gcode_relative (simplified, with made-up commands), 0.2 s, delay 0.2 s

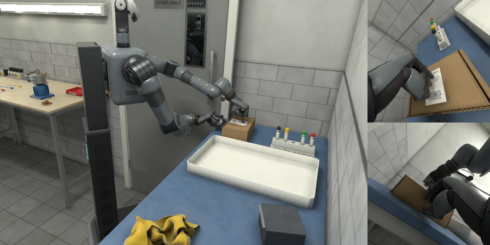R 573 -88 35, 61 -64 -46, 33 -33 89, 19, tips 17 29 123, 25 65 125, 6 65 125, -13 40 67. L 640 -167 87, 9 4 -99, -84 55 -5, 0, tips 24 -44 81, 25 -60 127, 6 -44 75, -13 -40 67. Base. Camera -208 -1314 639, 37 85 -38, 92 -39 2

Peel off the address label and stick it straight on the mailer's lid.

T1 G91 G1 X0.0 Y0.0 Z0.0 A0.0 B0.0 C0.0 S19.0
T2 G91 G1 X-7.1 Y7.4 Z-0.9
T2 M100 (index) 0.1 4.0 -0.8
